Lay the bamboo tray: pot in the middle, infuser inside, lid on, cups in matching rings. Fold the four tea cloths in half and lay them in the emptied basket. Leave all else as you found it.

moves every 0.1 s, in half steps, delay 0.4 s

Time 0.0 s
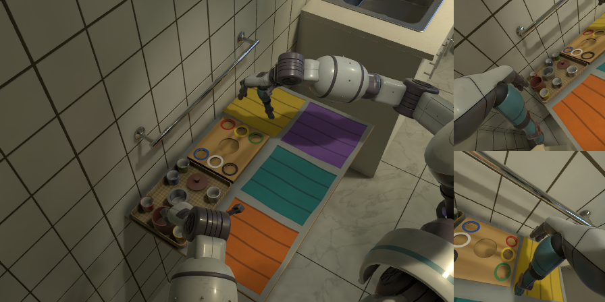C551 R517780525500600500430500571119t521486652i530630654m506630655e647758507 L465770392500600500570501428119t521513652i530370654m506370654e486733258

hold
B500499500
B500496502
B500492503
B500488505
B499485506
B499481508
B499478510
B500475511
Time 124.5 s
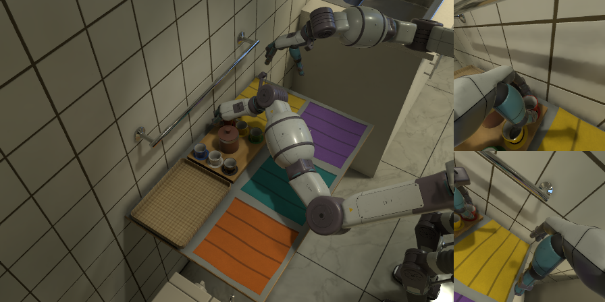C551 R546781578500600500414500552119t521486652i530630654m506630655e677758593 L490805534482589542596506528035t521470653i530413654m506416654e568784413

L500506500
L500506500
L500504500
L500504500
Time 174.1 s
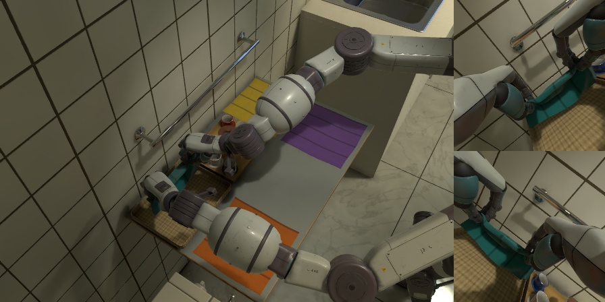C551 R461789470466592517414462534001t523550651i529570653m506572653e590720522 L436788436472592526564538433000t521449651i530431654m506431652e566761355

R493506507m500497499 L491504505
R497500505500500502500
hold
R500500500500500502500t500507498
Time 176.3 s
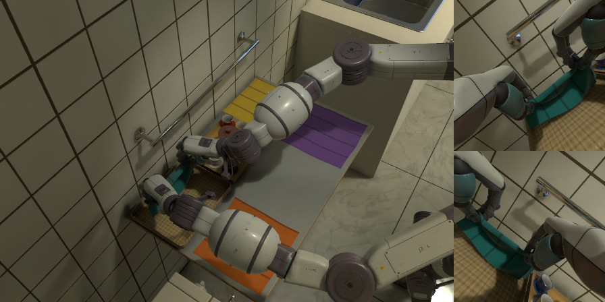C551 R458795472463591520416459534000t523550651i530570654m506571654e591729521 L433794437468591527563542435000t521449651i530431654m506431652e567763356

R516526487 L516526487
R517524489498502498500 L517526489500500498500
R517524489497502496500 L517524489
R517526489 L516524487497500496500
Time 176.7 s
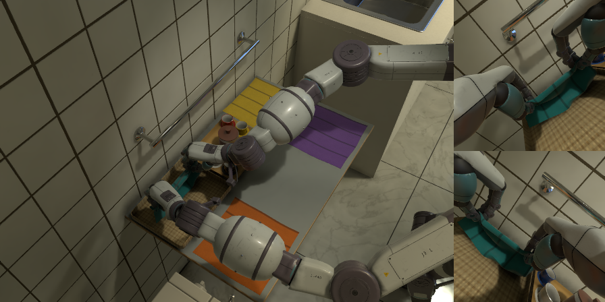C551 R462800470464591520415459534000t523550651i530570654m506571654e591731521 L437799434468591526564541435000t521449651i530431654m506431652e570766352

R516526487497500496500 L516524487
R516524487 L517524489497500496500
R517522489497500496500 L517524489
R517520489 L517522489497500496500
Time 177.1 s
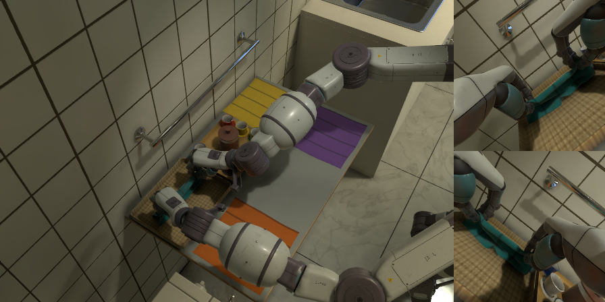C551 R466805467466592519415461535000t523550651i530570654m506571654e592733521 L441804432469592525564540434000t521449651i530431654m506431652e573768349

R515518490497500496500 L516518487497500496500
R515516492497500496500 L513512490497502496500
R511512494499500496500 L511512490497502496500
R507508495499500496500 L507510495
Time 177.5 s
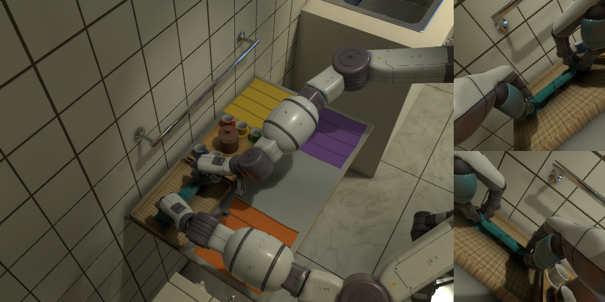C551 R470810465468593518414464535000t523550651i530570654m506571654e592736521 L445810430471593524565537434000t521449651i530431654m506431652e575770346

R505506495 L506506497500500498500
hold
hold
L500500500
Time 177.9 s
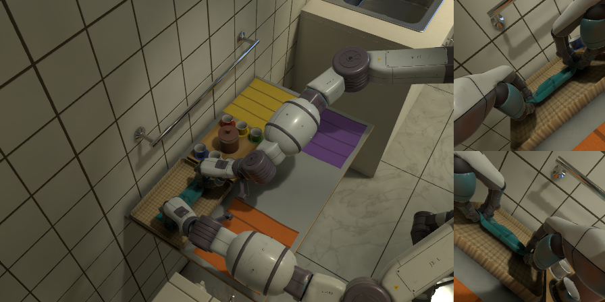C551 R472813463470594517413466536000t523550651i530570654m506571654e593737521 L448812427474594522566534433000t521449651i530431654m506431652e577770344

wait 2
R500500500498500500500t499502499i500498499m500501499 L500500500500500498500t501498499i500502499m500497501
R500498500498500498500t499491501i500506500m500507500 L500498500498500498500t500509501i500493500m500490502
R500498502497498496500t498484502i500512501m500511501 L500496500497498496500t500517502i500487501m500486502
R498496500t498483502i500513501m500511501 L500498500497498496500t500518502i500486501
R498498500497500496500t499489501i500508501 L498498500497500496500t500511501
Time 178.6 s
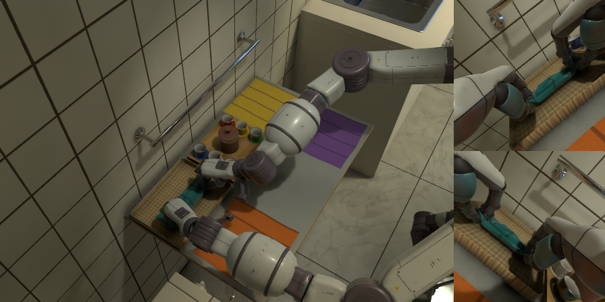C551 R473814462471594516413467536000t523550651i530570654m506571654e593737521 L448813427474594522566534433000t521449651i530431654m506431652e577770343

R500498500m500502500 L498496500i500497500
R500498500498500498500 L498498500498500498500
R500498500498500498500 L500498500498500498500
L500498500498500498500
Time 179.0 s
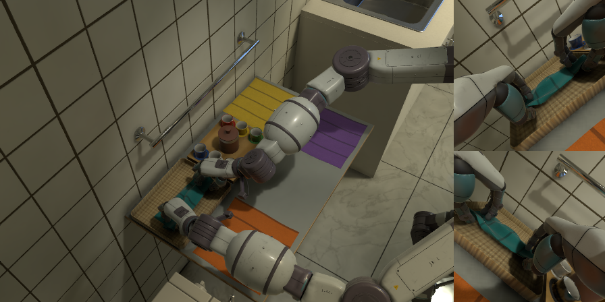C551 R473813462472595514412469536027t521535653i530582655m506582655e593737522 L448813427476595520567531433026t521465653i530418655m506418654e576770343

L502500498
R504498497497500496500 L503498495497500496500
R510494497495500495500 L507494493497500494500
R515488494495500493500 L513488490495500491500
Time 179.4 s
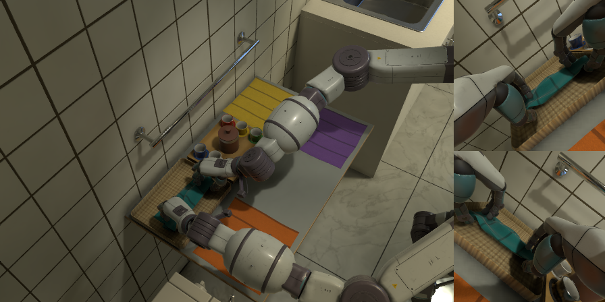C551 R473813462474596513411471536030t521532653i530583655m506583655e593737522 L448812427478596519567529432030t521467653i530417655m506417655e575769344

R521484491492500489500 L518486485492500489500
R522480487492500489500 L520480483493500491500
R524480484495500491500 L521478481495500491500
R524480482495500493500 L524478482495500491500
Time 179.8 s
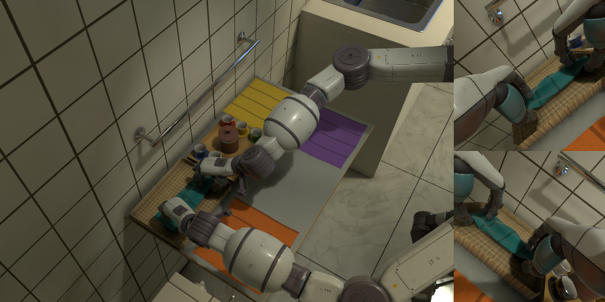C551 R474812462476597511411474537030t521532653i530583655m506583655e593736523 L449811426481597517568526432030t521468653i530417655m506417655e575768344

R524478484495500493500 L522478485495500493500
R524480486497500492500 L524480484497500494500e504482473
R524480484497500494500 L524480484497500494500
R524478482497500496500 L524478482
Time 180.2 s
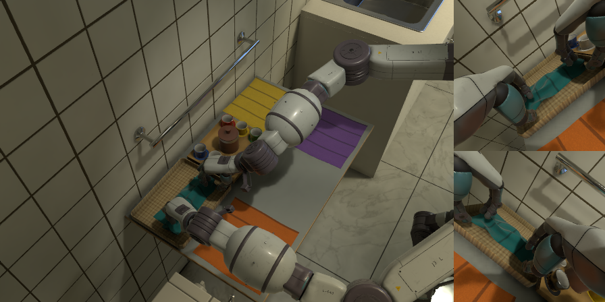C551 R480808459483598506409482538030t521532653i530583655m506583655e593734526 L454807422488598512570517431030t521468653i530417655m506417655e575764340

R522476483497500496500 L522478485499502496500
R524478484 L524478482499502496500
R522480485499500496500 L524478484497500496500
R522480485499500496500 L522480485
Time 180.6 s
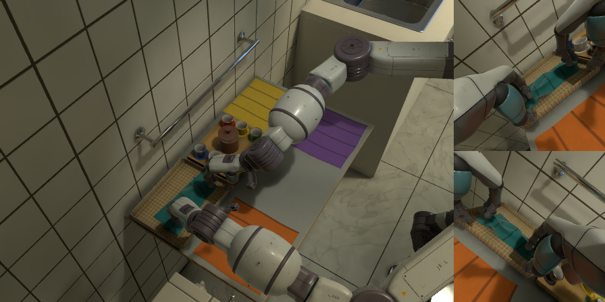C551 R485804455487599503409487538030t521532653i530583655m506583655e593731528 L459803419491599509571513430030t521468653i530417655m506417655e576761334

R520482487497500496500 L518482485499500496500
R519486489 L516486487
R513488492 L513486492498500498500
R509490493500500498500 L509490495498500498500
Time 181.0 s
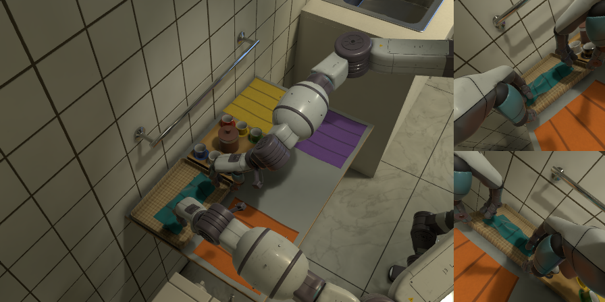C551 R490799452489599503408489539030t521532653i530583655m506583655e593729529 L465798415493599508571511430030t521468653i530417655m506417655e578758329

R505494495 L506494497
L502498498
hold
hold
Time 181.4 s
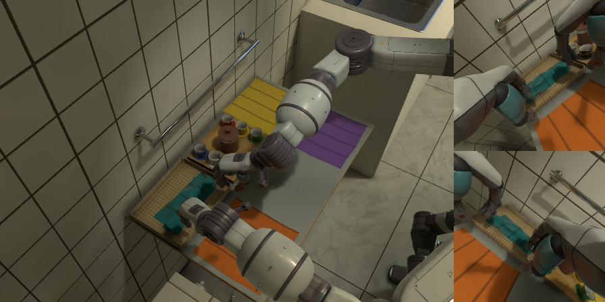C551 R494796449490600501408491539030t521532653i530583655m506583655e593727530 L468795413495600507571509430030t521468653i530417655m506417655e580756325

R493500505498500500500t500498500i500502500m500503500 L493500505t500503500i500497500m500496500
R487504510496502501500t500497500i500503500m500504500 L487504510500500498500t500506500i500494500m500493500
R479508519496506499500m500503500 L479508519t500510500i500490500m500490500
R473510524494506499500 L471510524497500496500t500511500i500489500m500489500
R468512527494508499500 L465510525t500512500i500489500m500489500
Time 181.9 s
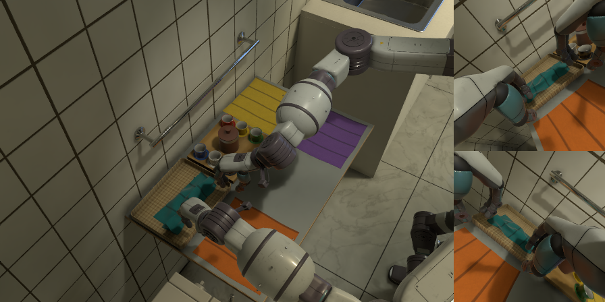C551 R494796449491600501408491539030t521532653i530583655m506583655e593726530 L469795412495600507571509430030t521468653i530417655m506417655e580756325

R468514529494508499500 L464510528498498498500
R468512527492508501500 L464512530497498496500i500496500
R468512527492508501500 L464510528
R468512529492508501500 L464510528496500499500
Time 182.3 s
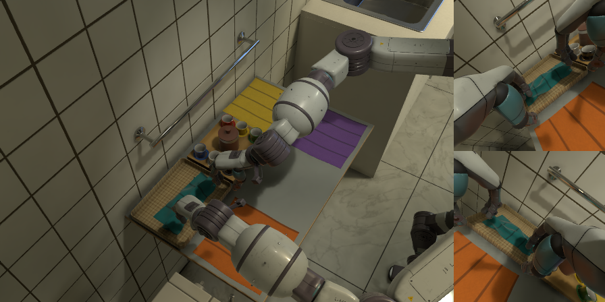C551 R491797452492600499409493541036t521530653i530586655m506587655e594728530 L465796415496600507571508430045t521475653i530409655m506409655e577757331

R468512527492508501500 L464512528496500499500
R468512527492510501500 L466512527498498498500
R470516527492510499500 L467516525497498496500e475488550
R471524524494508499500 L469522523495500497500
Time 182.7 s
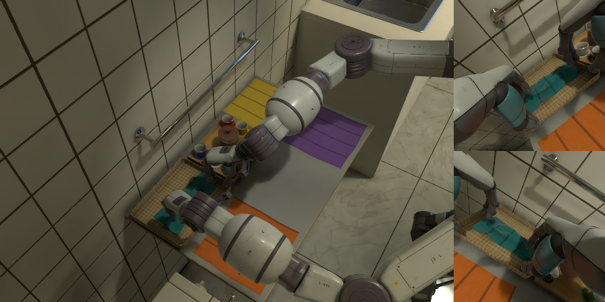C551 R483800458492599494412496548036t521530653i530586655m506587655e594730529 L456798422500600506571504430064t521484653i530400655m506400655e570757342

R475530520496504501500 L473526522494500499500
R480532515496502501500 L481534519494500501500
R486532512 L484532513494500501500
R491530507498500500500 L489530508494500501500
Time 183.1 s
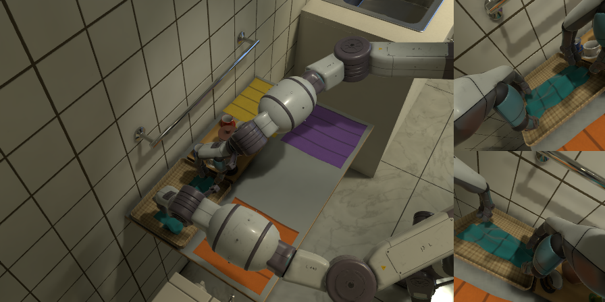C551 R476802464492599488416500554036t521530653i530586655m506587655e593732528 L449801427503600504572501431064t521485653i530400655m506400655e564756354

R495526505 L493524507494500501500
R497516505498500500500 L497518505
R496510503 L498510502
L500506502
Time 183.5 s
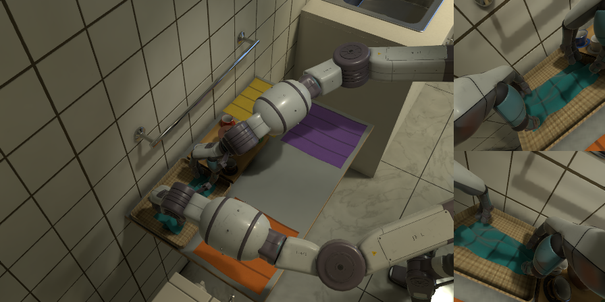C551 R471809467493599485417502555036t521530653i530586655m506587655e593736525 L444808431504600499572497430064t521485653i530400655m506400655e561755363

L500502500
hold
hold
hold
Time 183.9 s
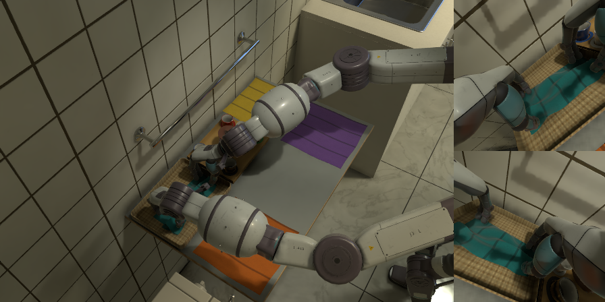C551 R470813468493598484417503555036t521530653i530586655m506587655e594738523 L443812432504600497572495431064t521485653i530400655m506400655e560755367

R500502500 L500502500
R500504498 L500504500
R500506498 L500506500
R500506500 L500506500
R500506500 L500504500
R500506500 L500504500
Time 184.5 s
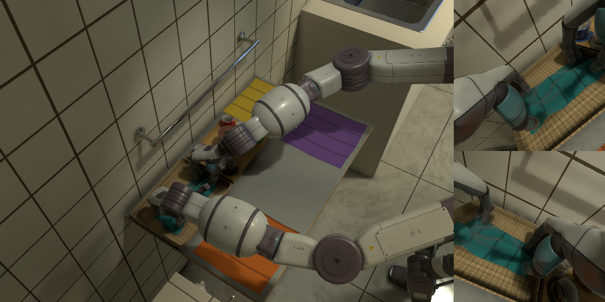C551 R470814468493598484417503555036t521530653i530586655m506587655e594738523 L443812432504600497572495431064t521485653i530400655m506400655e560756367

L500506500
R500504500 L500506500
R500506498 L500504500
L500506500
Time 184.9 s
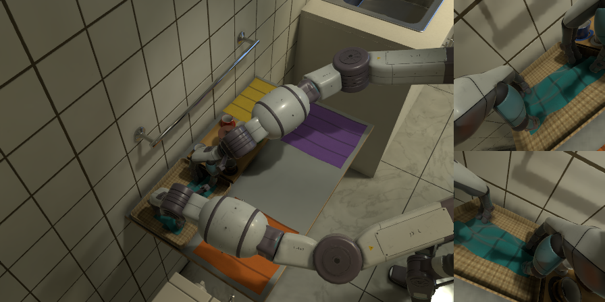C551 R470815468493598484417503555036t521530653i530586655m506587655e594739523 L443813432504600497572495431064t521485653i530400655m506400655e560756367

Rm500501500
Lm500499500
hold
Rm500501501
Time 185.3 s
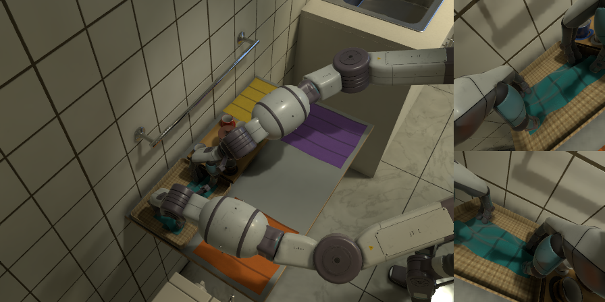C551 R470815468493598484417503555036t521530653i530586655m506586654e594739522 L443814432504600497572495431064t521485653i530400655m506400654e560756367

hold
Li500499500m501499501
hold
L500506498502500502500
L502506498505500503500m500498501
L502506498
R498506500t501499500i500501500m500503501 Lt500501500i500499500m500497500
Rt501497500i500503500m500504501 L498506502t500502500i500498500m500496500
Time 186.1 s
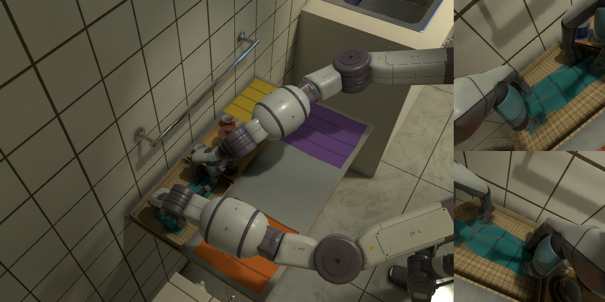C551 R470815467493598484417502555036t521529653i530586655m506587654e594739522 L443814432503600497572496431065t521485653i530399655m506400654e561757367

R496506503t500499500i500501500m500503501 L496506503i500499500m500497500
R496506503t500496500i500504500m500508502 Lt500504501i500497500m500494501
R494506503t500499500i500501500m500506502 L496506503t500501500i500499500m500495501
Rt500496500i500504500m500510501 Lt500504500i500496500m499492501
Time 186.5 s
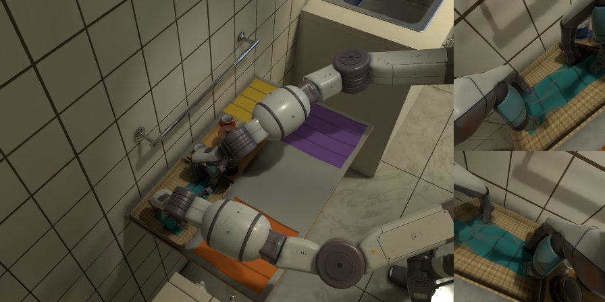C551 R470815467492598484417502555037t521529653i530586655m506586654e593739522 L443814432501600499572499431066t521485653i530399655m506399655e562758365

R494508503t500499500i500500499m500506501 L497506505t500501500i500498500
R495508505t500496500i500503500m500509501 Lt500505500i500495500m499490500
Rt500499500i500501500m500506501 L496506503t500501500i500499500m500494500
R497506505t500496500i500505500m500510501 L496506503t500504500i500496500m500492500
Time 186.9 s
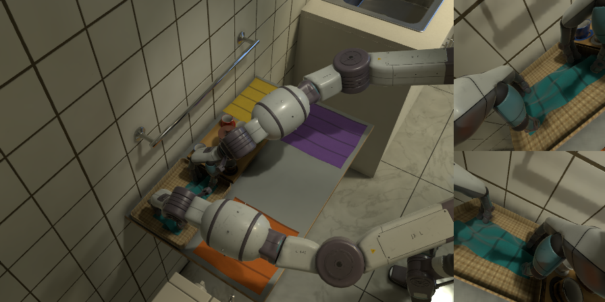C551 R470815468492598484417502555043t521526653i530590655m506589654e593739522 L443814432501600499572499431071t521488654i530396655m506396654e562758366

R494506503t500499500i500502500m499507501 L496506503
R495508505t500496500i500504500m499509501 L496506503t500506500i500494500m501492501
R494508503t500498500i500501500m499506501 L494506503t500503500i500498500m501495501
R495508505t500495500i500505500m500509501 Lt500505500i500496500m501493501
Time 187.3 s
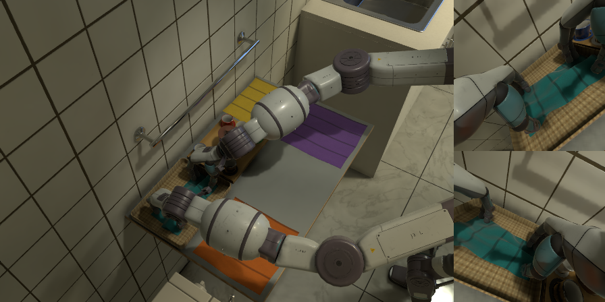C551 R469815468492598484417502555049t521523653i530592655m506594654e593739521 L443814432501600499572499431080t521491653i530393655m505390654e561758366

Rt500498500i500502500m500505501 L496506503
R496506503t500495500i500505500m500508501 L496506503t501505500i500495500m500492500
R494508503t501498500i500502500m500505501 L496508503m500494500
R494508503t501495500i500505500m500508501 L496506503t500504500i500495500m500493500
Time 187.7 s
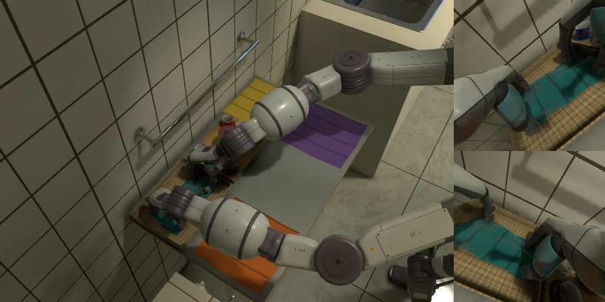C551 R468815469492598485417502555056t521521653i530596655m506600654e593739521 L442814433501600500572499431089t521496653i530388655m506384654e561758367

R496508503t500493500i500507500m500510501 L496506503t500503500
Rt500492500i500507500m500512500
Ri500505500m500511500 Lm500499500
R498508500 Lm499500500
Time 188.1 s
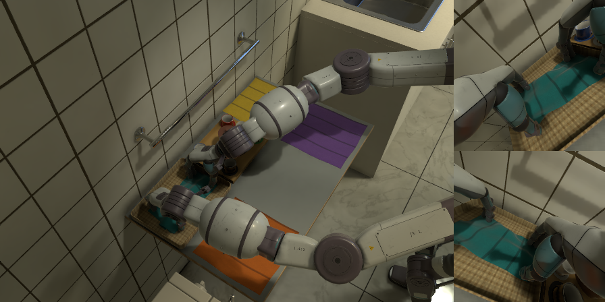C551 R468815469492598485417502555065t521516653i530600655m506604654e593739521 L442814433501600500572499431099t521501653i530383655m506379654e561757368

Rm499504501 Lm499501501
Rm499502501 Lm499502501
R498506500t500499500m499501501 L498504500t500501500i500499500
R498502502m499500501 L498502500m500502500
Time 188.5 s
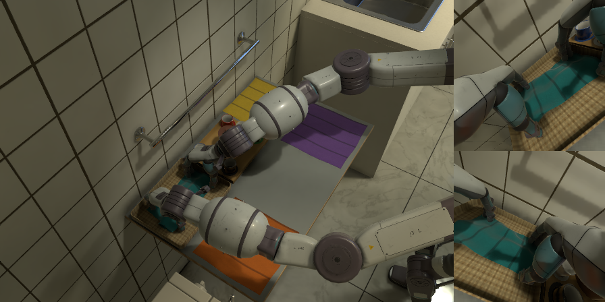C551 R467815469492598485417502555080t521509653i530607655m506613654e593739520 L441814434501600500572499431106t521504653i530380655m506375654e561757369

R498498502m500499501 L498498500m500503500
R498496502m500498500 L498494500
R498492500t500502500i500498500 L498490500t500497500i500502500
R498490500m500496499 L498488500t500499500i500499500
R498490502t500504500i500496500m500495500 L496490501t500496501i500502500m500501500
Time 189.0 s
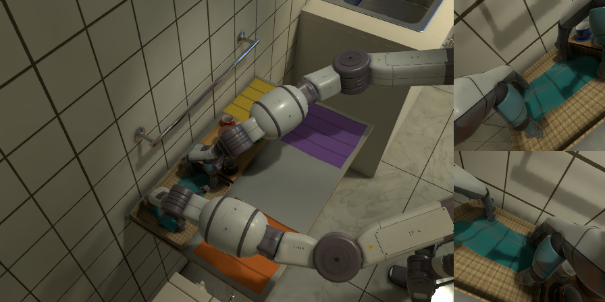C551 R467815470492598485417502555083t521507653i530608655m505614655e593739520 L441814434501600500572499430107t521505653i530379655m505377654e561757369

R498492502m500495500 L496492503t500499500i500500499
R496492503500498500500t500504500i500496500m500495500 L497492505t500496500i500504500m500504500
R496494503502496498500t500504500m500495500 L495492505t500498499i500504500m500505500
R497494505504494497500t500504500i500496500m500495500 L492494503500498500500t500495500i500506500m500507500
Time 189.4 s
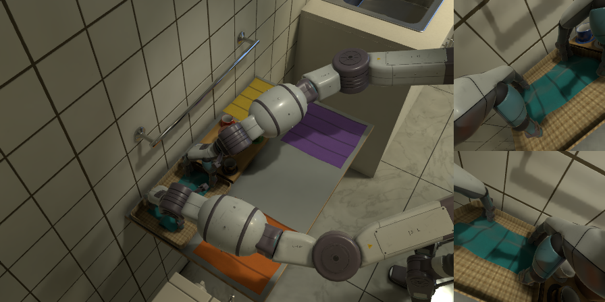C551 R467813470493598484417503555079t521509653i530606655m506611654e593738521 L441812434502600499572498431104t521503653i530379655m505379655e560756369

R497496505506494497500t500504500m500495500 L492494503t500496500
R497496505506494497500t500504500i500496500m500495500 L493496505t500495500i500505500m500505500
R496498503504494497500t500499500i499500500m500499500 L493496505t500496500i500505500m500505500
R497500505504494497500t500503500i500497500m500499500 L493498505498498500500t500494500i500505500m500505500
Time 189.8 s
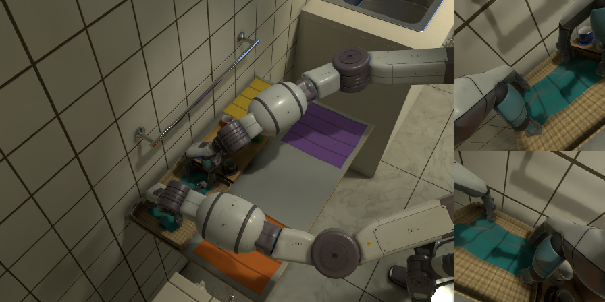C551 R466812471494599485416503554070t521513653i530602655m506604655e593737521 L440810435502600499572498431096t522500653i530384655m505383655e559755370

R497500505504494497500t499500500i500499500m500499500 L491498505t500496500i500505500m500505500
R497500505504494497500t500504500i500495500m500495500 L491500505t500494500i500505500m500505500
R497502505504494497500t500504500i500495500m500495500 L491500505i500505500m500505500
R495502507504494497500t500505500i500495500m500495500 L491500505t500494500i500505500m500505500
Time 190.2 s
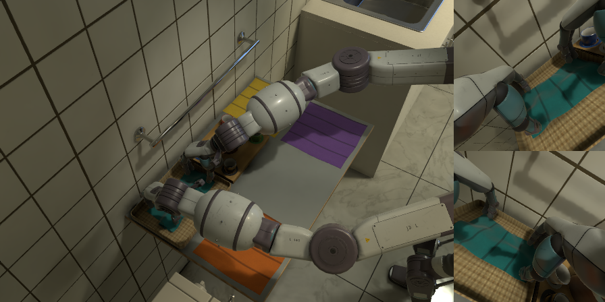C551 R466811472496599488413503550063t522516653i530599655m506600655e592736519 L438809435502600499573498431084t522494653i530390655m506390655e558754373

R495500507504494499500t500504500i500496500m500495500 L491500505t500496500i500505500m500505500
R495502505504494499500t500504500i500495500m500495500 L493502505t500494500i500505500m500505500
R495502505504492497500t500504500m500495500 L493502505500500498500t500497500i500505500m500505500
R495504505504492497500t500504500 L491504505t500495500i500505500m500505500
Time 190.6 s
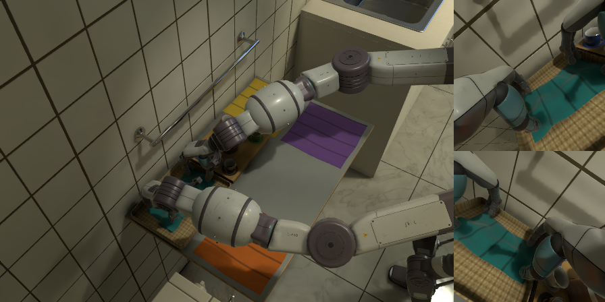C551 R465811473499600491411503546055t521520653i530594655m506596655e591735518 L436809437502600499573498432072t522488653i530396655m506396655e557752376

R496504503504494497500t500501500i500498500m500499500 L491504505498500500500i500505500m500505500
R496506503504494497500t500505499i500496499m500498499 L494506503t500494500i500505500m500505500
R496506503504494499500t500502500i500500499m500499500 L494506503t500496500i500505500m500505500
R498508502i500501500 L496508501t500496500i500505500m500505500
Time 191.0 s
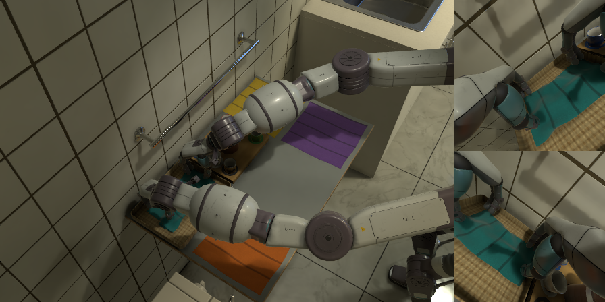C551 R464811474501600494409503541045t522524653i530589655m506590655e591735516 L434809438503600499573497432060t522483653i530402655m506402655e556750380

R498510502m500501500 L496508503t500496500i500504500m500504500
R499510504 L496508503t500496500
R500508502 L498508502t500498500
R500506500 L500508500t500494499i500505499m500503499
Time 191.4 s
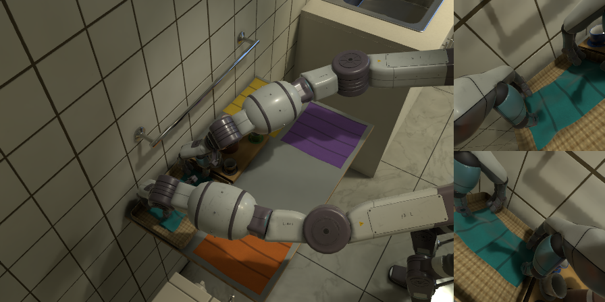C551 R463812475502600496407503537039t522528653i530587654m506588654e591735514 L433811438503600498573497432048t522477653i530409655m506408655e555749384

R500506498 Lt500498500i501500500m500501500
L500504500i500499500
Lt499501500m500499500
L500502500t499501500m500499500
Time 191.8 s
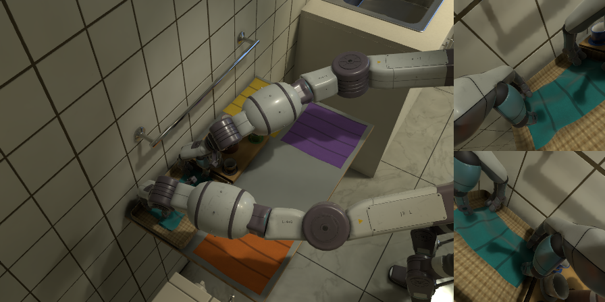C551 R463814475502600496407503537041t522527653i530588655m506589654e591736514 L432812439502600498573497432042t522474653i530412655m506411655e555749386

hold
hold
hold
R500502500 L500502500t500501500
R500504500 L500504500
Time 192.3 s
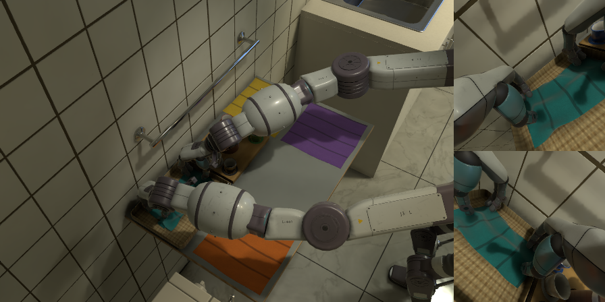C551 R463815475502600496407503537041t522527653i530588655m506589654e591736513 L432813439502600498573497432039t521472653i530412654m506412654e555749386

R500506500 L500506500
R500506500 L500506500
R500506500 L500506500
R500506500500500498500
L498504500
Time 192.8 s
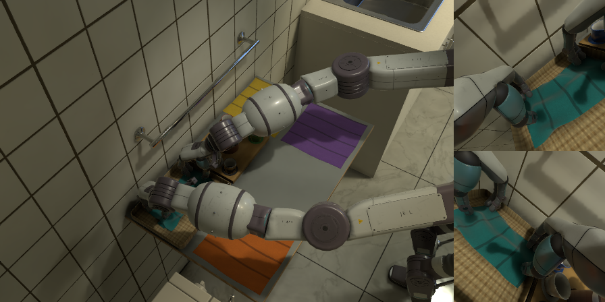C551 R463815475502600496407503537041t522527653i530588655m506589654e591737513 L433813439502600498573497432040t521472653i530412654m506412654e555749386

L498506500
hold
L500504500
hold
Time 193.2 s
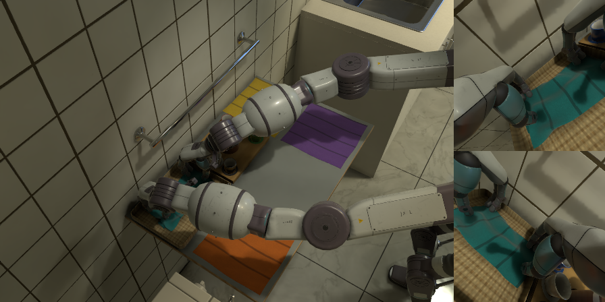C551 R463816475502600496407503537041t522527653i530588654m506589654e591737513 L433814439502600498573497432040t521473653i530412654m506412654e555749387

hold
R500506500502500500500 Li500499501
R500506500502500502500 L500506498502500502500
R500506500502500502500 L500508498505500505500
R502506500501500504500 L500508498507500505500
